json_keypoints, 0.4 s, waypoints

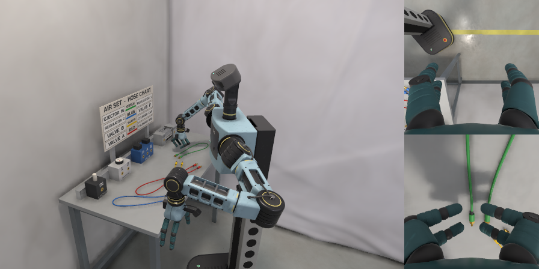R 234 -597 50, 0 0 -100, -71 70 0, 25, tips 19 -21 109, 19 21 109, -19 21 109, -19 -21 109. L 317 410 239, 0 0 -100, 50 87 0, 112, tips 19 66 131, 19 -66 131, -19 -66 131, -19 66 131. Base. Camera 357 1159 971, -14 -90 -42, -99 14 4
{"right": {"points": [233.7, -597.2, 169.6, 249.7, -613.2, 49.6, 217.5, -581.2, 49.6], "thumb": [18.6, -21.0, 109.1], "index": [18.6, 20.6, 108.8], "middle": [-18.6, 20.6, 108.8], "ring": [-18.6, -20.5, 108.8]}, "left": {"points": [317.1, 409.6, 359.0, 350.4, 467.0, 239.3, 284.4, 353.0, 238.8], "thumb": [18.6, 66.1, 131.0], "index": [18.6, -66.1, 131.0], "middle": [-18.6, -66.1, 131.0], "ring": [-18.6, 66.1, 131.0]}, "base": [0.0, 0.0, 0.000]}

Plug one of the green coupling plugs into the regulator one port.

{"right": {"points": [250.0, -582.7, 116.0, 265.8, -598.8, -4.0, 233.9, -566.5, -3.9], "thumb": [18.6, -20.4, 109.3], "index": [18.6, 20.4, 108.6], "middle": [-18.6, 20.4, 108.6], "ring": [-18.6, -20.3, 108.7]}, "left": {"points": [317.0, 409.6, 359.3, 350.3, 467.1, 239.6, 284.6, 353.0, 238.9]}}
